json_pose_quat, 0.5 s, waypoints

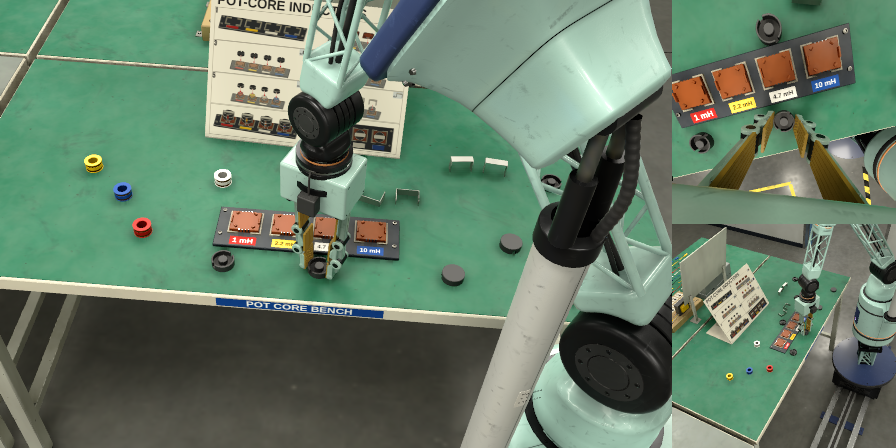R 470 278 31, 0 0 -100, -68 -74 0, 40. Base. Camera -373 542 1065, 65 -22 -73, -28 -96 5
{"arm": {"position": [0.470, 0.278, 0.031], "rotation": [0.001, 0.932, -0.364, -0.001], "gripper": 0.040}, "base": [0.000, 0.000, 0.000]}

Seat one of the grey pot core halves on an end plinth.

{"arm": {"position": [0.482, 0.288, 0.065], "rotation": [0.000, 0.948, -0.319, -0.001], "gripper": 0.027}}
